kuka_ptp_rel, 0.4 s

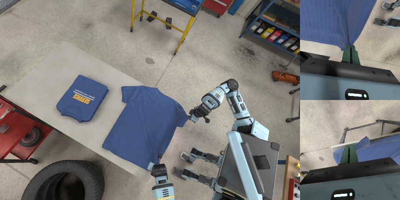R joints 130 48 -91 121 -81 93 73, 427 -196 978, 2 0 -100, 0 100 0, 3. L joints 130 49 -109 105 -85 78 -35, 504 256 890, 1 -1 -100, -100 -2 -1, 3. Torso joints 388. Base. Camera 705 311 2043, 5 -40 -91, -87 -47 15

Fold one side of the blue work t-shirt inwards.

R: PTP_REL {A1 3.03, A2 -4.79, A3 -0.39, A4 -12.76, A5 -3.60, A6 -0.70, A7 -8.09}
R: GRIP(0.2)
L: PTP_REL {A1 0.32, A2 -2.57, A3 1.27, A4 -6.41, A5 1.95, A6 1.58, A7 -3.94}
L: GRIP(1.1)
SET_torso({t1 -1.9})
